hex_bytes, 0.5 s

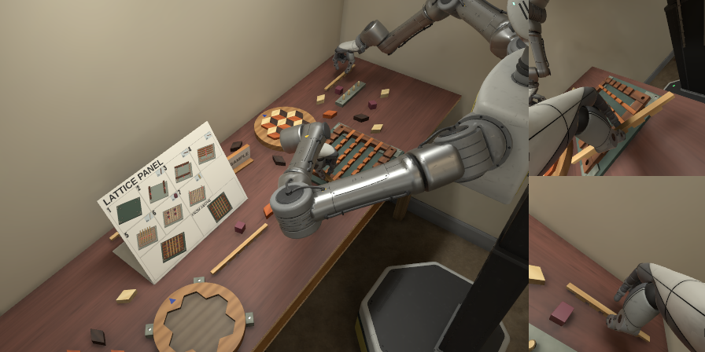R 312 1097 1715, -4 100 2, -79 -4 62, 15, tips 15 28 134, 17 73 135, 7 47 80, -11 44 71. L 179 1087 1068, 4 100 1, -83 4 -55, 0, tips 17 -42 133, 18 -63 135, 7 -48 68, -11 -47 60. Base. Camera 1966, -1 71 70, 100 2 0

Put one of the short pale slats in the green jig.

75E87E89A800800800DAD8008008008008008008008008008008008006854398B280E7D347FFFF800800800800800800800800800800800800800800800
